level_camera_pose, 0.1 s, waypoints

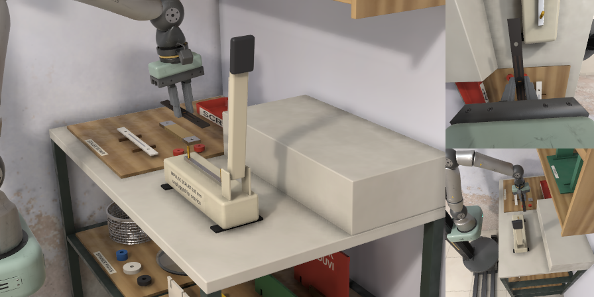R -110 510 1593, 10 99 5, -88 11 -47, 19. Base. Camera 645, -1 36 93, 100 4 0
R473627648510599505412511453019 B500500500

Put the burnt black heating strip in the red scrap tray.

R473627655508600504412509453009
